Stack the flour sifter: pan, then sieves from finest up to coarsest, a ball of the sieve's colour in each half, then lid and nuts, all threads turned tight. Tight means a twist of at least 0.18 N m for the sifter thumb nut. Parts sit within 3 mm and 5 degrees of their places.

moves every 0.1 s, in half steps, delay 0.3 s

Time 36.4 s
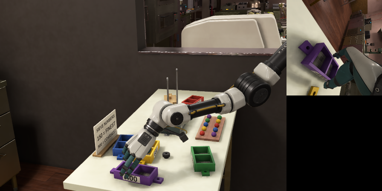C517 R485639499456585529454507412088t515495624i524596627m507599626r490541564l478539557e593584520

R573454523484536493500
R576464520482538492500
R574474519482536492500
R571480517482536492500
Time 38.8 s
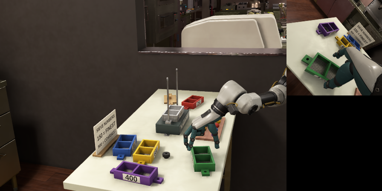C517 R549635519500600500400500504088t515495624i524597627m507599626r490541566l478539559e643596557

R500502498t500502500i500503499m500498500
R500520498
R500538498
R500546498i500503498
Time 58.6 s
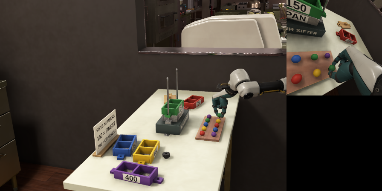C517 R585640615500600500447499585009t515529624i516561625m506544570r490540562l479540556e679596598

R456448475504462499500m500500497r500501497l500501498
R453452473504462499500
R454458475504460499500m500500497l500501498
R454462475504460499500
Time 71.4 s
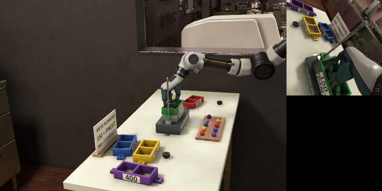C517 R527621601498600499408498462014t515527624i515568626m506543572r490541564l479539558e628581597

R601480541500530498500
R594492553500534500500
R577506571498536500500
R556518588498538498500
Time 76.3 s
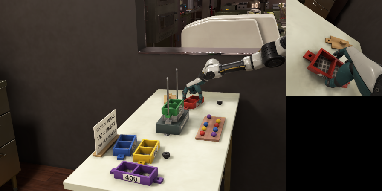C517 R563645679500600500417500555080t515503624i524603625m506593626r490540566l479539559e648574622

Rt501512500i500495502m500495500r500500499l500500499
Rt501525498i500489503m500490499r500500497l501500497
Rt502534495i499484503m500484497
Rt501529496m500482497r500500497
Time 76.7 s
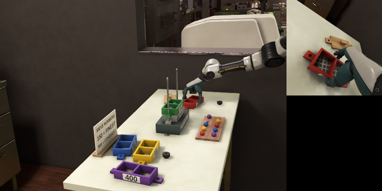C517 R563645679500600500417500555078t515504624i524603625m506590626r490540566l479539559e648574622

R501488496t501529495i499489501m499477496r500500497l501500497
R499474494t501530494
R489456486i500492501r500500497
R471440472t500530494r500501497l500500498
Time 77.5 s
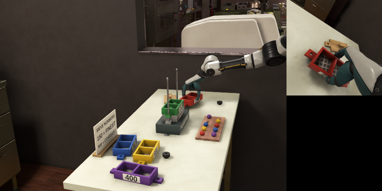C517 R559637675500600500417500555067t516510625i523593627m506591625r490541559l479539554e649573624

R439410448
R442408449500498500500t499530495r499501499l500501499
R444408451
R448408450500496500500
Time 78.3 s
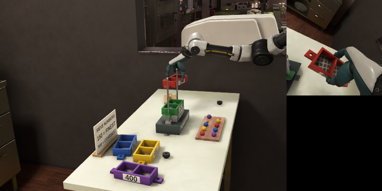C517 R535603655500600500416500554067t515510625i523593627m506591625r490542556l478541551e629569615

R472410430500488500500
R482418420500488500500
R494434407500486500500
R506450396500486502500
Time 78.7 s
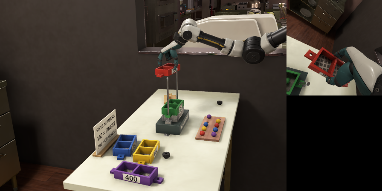C517 R526585644500600500413500549067t514510625i523593627m506591625r490542556l478541551e618564607

R517474392500486500500
R526494394500486500500
R527510408498488500500
R521518436498492500500
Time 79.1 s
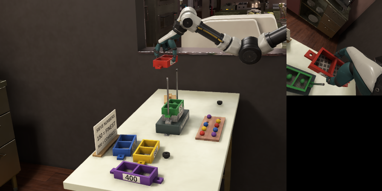C517 R525574625499600501409499540067t514510625i523593627m506591625r490542556l478541551e615567599

R512516462500494498500
R507506484
hold
hold
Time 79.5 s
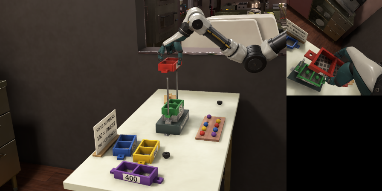C517 R529576609499600500406499534067t514510625i523593628m506591625r490542556l478541551e618574594

hold
hold
hold
R504494499
hold
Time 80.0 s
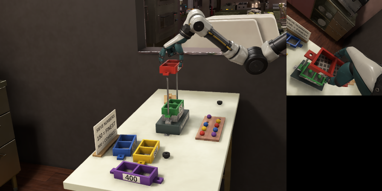C517 R529577608500600500405500533067t514510625i523593628m506591625r490542556l478541551e618574593

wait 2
R503498497
R503502497
R505504497498500500500
R505506497
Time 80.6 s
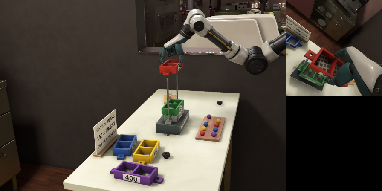C517 R530577608500600500405500533067t514510625i523593627m506591625r490542556l478541551e618574594

R506506499i500494501m501478497r500501499l500501499
R505508497
R503508497498498502500
R503508497
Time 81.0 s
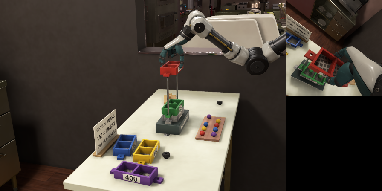C517 R530579608500600499406500533067t514510625i523593628m506591625r490543556l478541551e619575594

R502506500
R503506497
R503508497
R502508498
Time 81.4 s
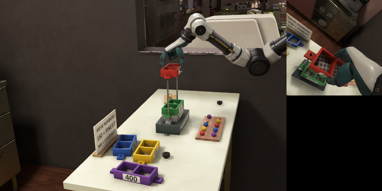C517 R530582608499600498405500532067t514510625i524593628m507591625r490543556l478542551e621576595

R502508498
R503506497
R503508497
hold
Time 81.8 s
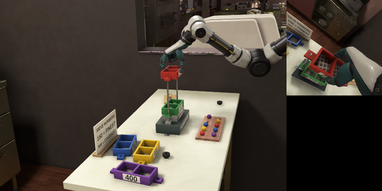C517 R530584608499600498405500532067t514510625i524593628m507591625r490543556l478542551e622577595

R502500500
hold
hold
R503496497
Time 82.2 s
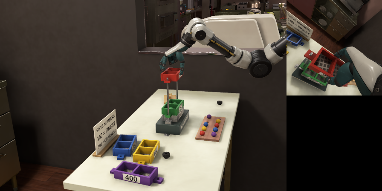C517 R530586608499600498405500532067t514510625i524593628m507592625r490543556l478542551e623578595

R503498497
R502514498
R502536498
R503560497t502530495m499477497
R503574497
R502584498
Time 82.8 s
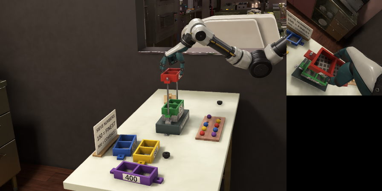C517 R530589608499600499405500532067t514510625i524593628m507592625r490543556l478542550e624579595

R502584500
R502576500
R503562497
R503540497
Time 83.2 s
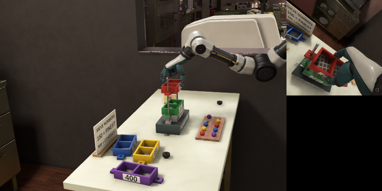C517 R530605608499600498405500532067t515510625i523593628m506591626r490543556l478542551e629584593

R502522498
hold
hold
hold
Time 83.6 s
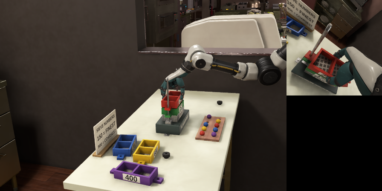C517 R530617608499600498405500532067t515510625i523593628m506591626r490543556l478542550e632586591

hold
hold
hold
hold
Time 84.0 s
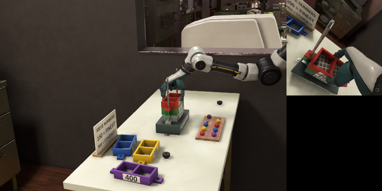C517 R530617608499600498405500532067t515510625i523593628m506591626r490543556l478542550e631586591

hold
hold
R502500500t501526496i500494501m499481498
Rt500511499i500498500m500492499
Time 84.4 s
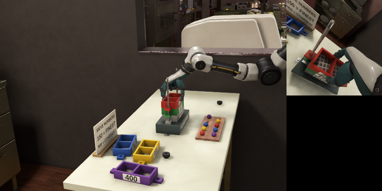C517 R530617608499600498405500532067t515510625i523593628m506591626r490543556l478542550e631586591

Rt500499500i500501500m500501500
Rt500497500i500503500m500503500
Rt500495500i500503500m500504500
Rt500483499i500505499m500509500r500498504l501499503
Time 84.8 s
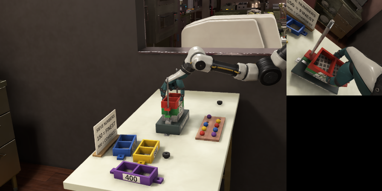C517 R530617608499600498405500532068t515510624i523594627m506592626r490543556l478542550e631586591

R503496497t500485500i500508498m500506500l500499503
Rt500491500m500502500r500498507l501498506
Rt501500500r500500504l500499503
R502480498t500503500r500500504
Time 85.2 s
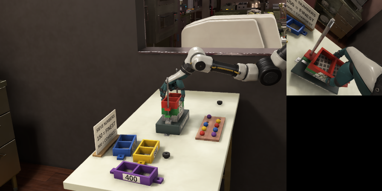C517 R530618608499600498405500532086t515498625i523599626m506599626r490542558l478541552e632586591

R502464498i500498501r500500502l500500502
R511448494502496500500i500495501r500500502
R527444484502490500500i500494501r500500502
R551450472500480500500i500497500l501500502
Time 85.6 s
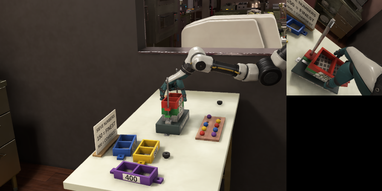C517 R530616608499600498405500532092t515495624i524604625m506599626r490541563l478540556e631586592

R574466465500474500500i500501498r500499501
R590492462500468500500r500499501
R596516462500462500500l500499501
R593538467500460498500
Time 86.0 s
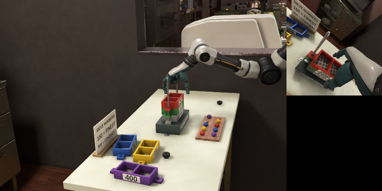C517 R537607604499600499403499523087t515495624i523595627m506599626r490541565l478540559e638587597

R588552470500460498500
R582564474500460498500
R578570475500460500500
R577578477500462500500
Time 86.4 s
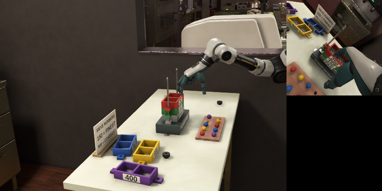C517 R555611598500600500400500498088t515495624i523598625m506599626r490540566l478539560e658588610

R573578478498466500500
R557568481500474500500
R536550488500484500500
R517530492
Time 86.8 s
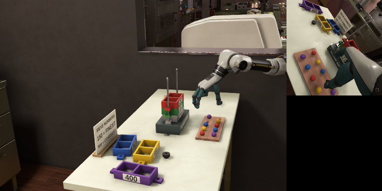C517 R571626593500600500404500471088t515495624i523598625m506599626r490540566l478539560e674585617

hold
hold
hold
hold
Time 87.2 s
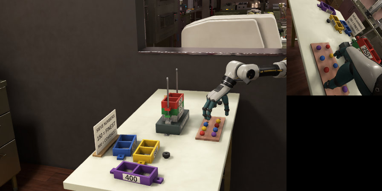C517 R578636591499600500408499462088t515495624i523598625m506599626r490540566l478539560e679586616

hold
R498498498
R498500498
hold
R500498498
hold
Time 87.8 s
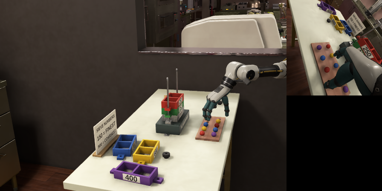C517 R578636591500600500408500462088t515495624i523598625m506599626r490540566l478539560e678586615

hold
Rm500499499
Rt500499500i498502500m499490499
Rt500496500i495505500m498467488
Rt500494499i493506499m499450467
Rt500494499i494505499m501458453
Rm502479462
hold
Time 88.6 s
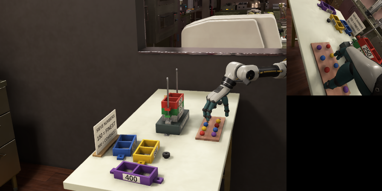C517 R578636591499600500408500462082t515492624i520603625m505576619r490540566l478539560e678586615

Rm500499494
hold
hold
R500508498t501513502i500486502
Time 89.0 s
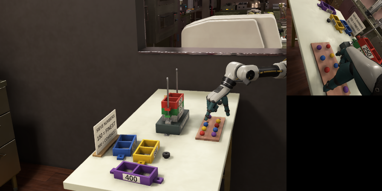C517 R578636591499600500408500462072t515488623i515606624m506544576r490540566l478539560e678586615

R500518498t501517502i500483502
R500522498t500515501i500484501
R499522496t500510500i500489500
R500522498t500509500i500489500
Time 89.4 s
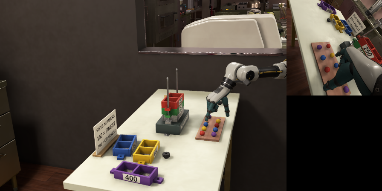C517 R578638592500600500408500462056t515498625i515594626m506544574r490540566l478539560e678587614

R502522498t500512500i500488500
R502522498t500510500i500488500
R500520498t500509500i500495500
R500512498t500503500
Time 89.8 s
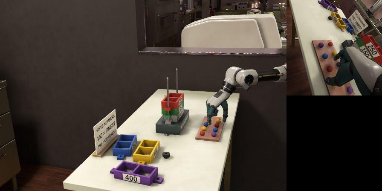C517 R578643591500600500408500462035t515511625i515579626m506544574r490540566l478539560e679589611

Rt500505499i500491499m500500499r500500499l501500499
Ri500497500m501500500r500501500l501500500
Rt500509498i500491498m500500499r500500499l500500499
Rt500501500i500502500m500500501r500500501l500500501
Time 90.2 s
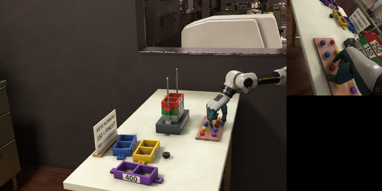C517 R578646591500600500408500462024t515519625i515573626m506544574r490540566l479539560e679591609

Rt500503500i500496500
Rt500501501
Rt500503500
Rt500503500i500496500l500500499
Rt500504500i500496500
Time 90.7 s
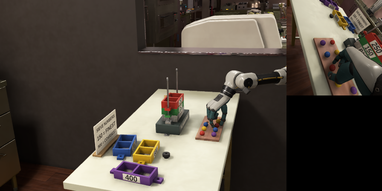C517 R578646591500600500408500462016t515525624i516568625m506543574r490540566l479539560e679591609

Ri500496500
R500498498t499503500i499501500
Rt500501500i500498500r500500499
Rt500505499i501493498m500500498r500500498l500500499
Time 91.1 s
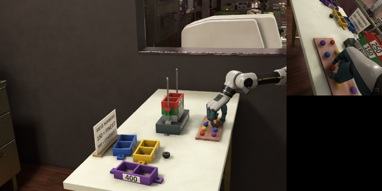C517 R578646591499600500408499462010t515528624i516564625m506543575r490540567l478539559e679591609

Rt501509498i502488497m500500497r500500497l501500497
R500490498t501510497i502488496m500500497r500500497
R498474500500498498500t501511497i502488497m500500497r500500497l501501497
R485452507502498500500t501512497m500500497r500500497l501501497
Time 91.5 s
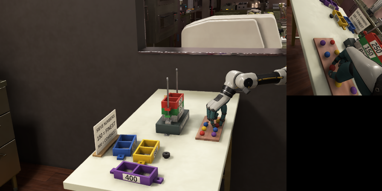C517 R578646591499600500408499462009t515529624i516563625m506543574r490540565l478539559e679591609

R465432516i501489497m500500497r500500497
R446420522505500503500m500500497r500500497l500500498
R432414527507500503500
R424416527509500502500m500500497r500501497l500500498
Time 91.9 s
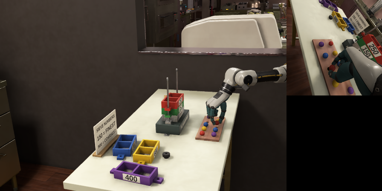C517 R576640593500600501408500461008t515529624i516562626m506544570r490540562l479540555e675587614

R420416528509500504500
R418420526510500506500m500500497l500501498
R416426529510498506500
R413436533509498504500m500501498r500501499l500501499
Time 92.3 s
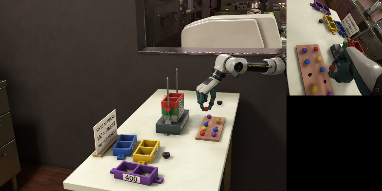C517 R562623599498600505408500461008t515529624i515562625m506544567r490540558l479540553e661584616

R411448542509498504500
R420470546507500503500
R437498549505500503500m500501499r499501499l500501500
R458524542
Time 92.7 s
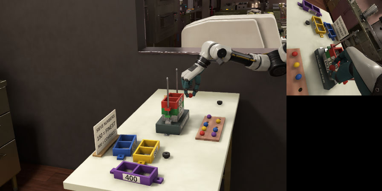C517 R544610606495599511408499460009t515529624i515562625m507544564r490541557l478541551e643581611

R481542525502500502500
R494546510
R500544502
R504530499
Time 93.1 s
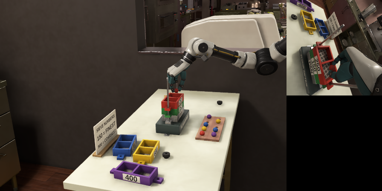C517 R532611615494599513408499460009t515529624i515562625m507546563r490542556l478542551e633579607

R503514497
hold
R502496500
hold
